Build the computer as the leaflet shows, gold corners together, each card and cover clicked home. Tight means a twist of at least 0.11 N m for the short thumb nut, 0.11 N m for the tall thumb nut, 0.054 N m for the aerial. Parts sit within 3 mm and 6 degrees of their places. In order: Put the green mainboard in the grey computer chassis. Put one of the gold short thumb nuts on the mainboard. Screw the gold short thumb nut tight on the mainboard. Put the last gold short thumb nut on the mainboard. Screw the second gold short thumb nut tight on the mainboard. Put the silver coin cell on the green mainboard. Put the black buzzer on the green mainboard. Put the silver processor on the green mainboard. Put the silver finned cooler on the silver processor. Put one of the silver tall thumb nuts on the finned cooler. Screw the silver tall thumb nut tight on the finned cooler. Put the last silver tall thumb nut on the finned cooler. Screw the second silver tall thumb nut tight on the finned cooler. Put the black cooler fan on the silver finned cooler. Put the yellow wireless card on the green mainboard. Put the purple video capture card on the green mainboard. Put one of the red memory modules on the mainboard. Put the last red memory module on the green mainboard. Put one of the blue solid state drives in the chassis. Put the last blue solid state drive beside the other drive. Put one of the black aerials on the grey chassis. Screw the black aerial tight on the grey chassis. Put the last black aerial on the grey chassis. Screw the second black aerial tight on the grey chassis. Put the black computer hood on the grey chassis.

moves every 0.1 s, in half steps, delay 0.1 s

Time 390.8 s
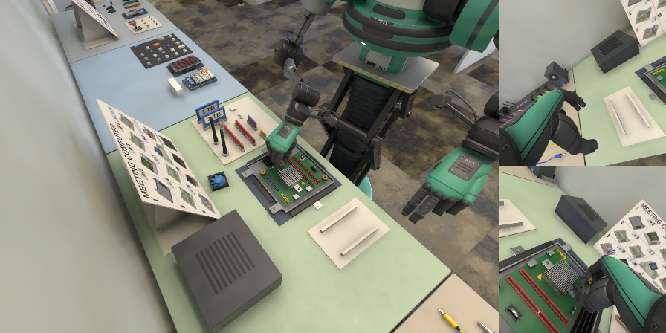C552 R518658383495600494434493425005t514533624i515562625m507544568r490540559l479540554e530625489 L586618323500600500573500569068t515495625i523412626m506411626r490460566l479461559e680598365

hold
Rm500500497r499501498l500501499
hold
hold
Rm500501499r500502499l500501499
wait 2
Rt501507498i501493498m500499501r500499501l500499501
Rt500497500i500503500m500499502r500499502l500499502
Rt499495500i501505500m500499503r500499503
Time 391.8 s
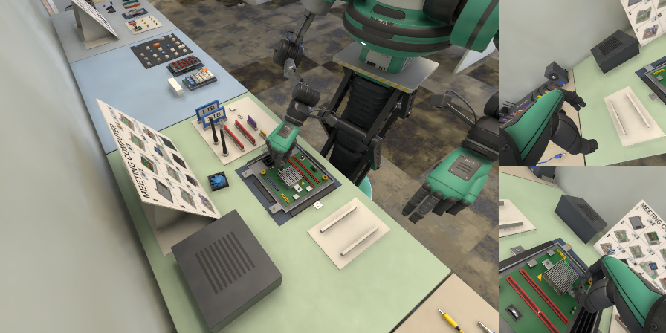C552 R518658383495600494434492426006t514532624i515562625m507544563r490542556l478541551e530625489 L586618323500600500573500569068t516495625i523412626m506411626r490460566l479461559e680598365

Rt495497500i505504500m500500503l501500502
Rt490501500i509500500m500500503r500499502l501500502
Rt488505500i512495500r500499502
Rt491507500i509493500m500500502l500500502
Rt498508500i503492500r500500501
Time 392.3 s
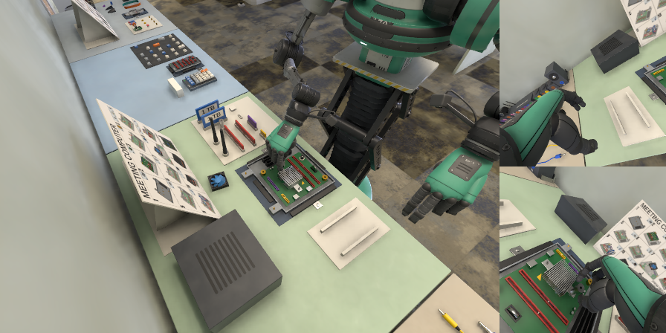C552 R517658383495600494434492426007t503531624i527563625m507544568r490541560l479541554e530625489 L586618323500600500573500569068t515495625i523412626m506411626r490460566l479461559e680598365

Rt505510499i497490498r500500501
Rt509511499i494489497m500500501
Rt509506499i495493497r500500501
Rt509505499
Ri496494498
